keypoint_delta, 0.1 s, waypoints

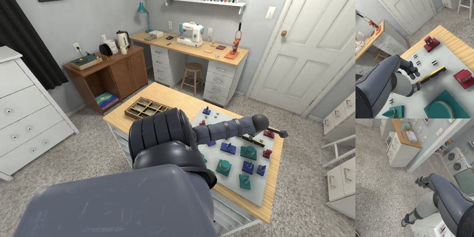R 459 248 -108, 0 100 0, 98 0 19, 96, tips 15 -12 123, 21 106 124, 4 106 125, -13 107 122, -28 104 102. L 403 626 469, 0 100 0, -54 0 -84, 14, tips 15 -32 124, 24 -61 125, 6 -61 125, -10 -41 66, -21 -39 60. Base. Head 79 46. Camera 1540, 0 72 69, 100 0 0

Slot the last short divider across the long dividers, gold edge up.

R500499501 L500514500503501504498501497t500500500i500500500m500500501r500500499l500500499 B500500500 E496502
